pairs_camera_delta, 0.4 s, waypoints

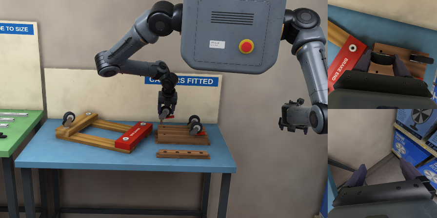R 609 94 1611, 36 41 84, 88 16 -45, 94. L 10 10 1816, -9 70 71, 100 5 8, 59. Base. Camera 761, 5 -94 -34

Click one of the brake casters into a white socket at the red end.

R: position x=+0 y=+0 z=+0 | L: position x=-97 y=+12 z=-130 rotation rx=+1.5 ry=-21.5 rz=-8.7 grip=-10 | base forward=+0 left=+0 turn_left=+0.0
